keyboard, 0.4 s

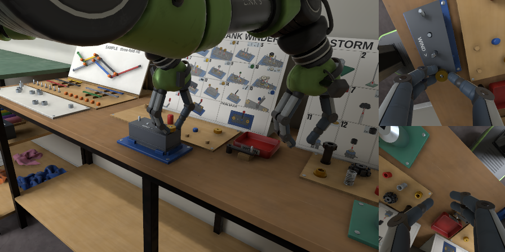R 223 193 453, 0 100 0, -99 0 -15, 31, tips 0 -25 145, 12 23 146, -12 23 146. L -33 227 571, -1 100 0, 84 1 54, 19, tips 0 20 144, 12 -16 146, -12 -17 146. Base. Camera 302, 2 37 93, 100 -5 0

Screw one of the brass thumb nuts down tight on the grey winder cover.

L> a1 q48 x1
